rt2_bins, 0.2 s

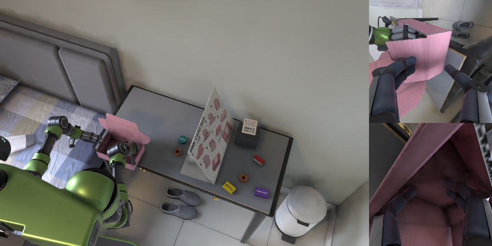R 578 -68 31, 26 29 -92, -64 77 5, 59, tips 0 -39 146, 12 37 147, -12 38 147. L 587 106 85, 11 -82 -56, 17 57 -80, 58, tips 0 38 145, 12 -36 146, -12 -38 147. Base. Camera -199 -528 1633, 54 10 -84, 20 -98 1

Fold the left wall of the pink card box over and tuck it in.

0 128 128 128 128 128 128 125 128 128 128 128 128 128 128 128 128 124 112 123 139 125 138 137 128 128 128 128 128 128 128 129 128 128 128 128
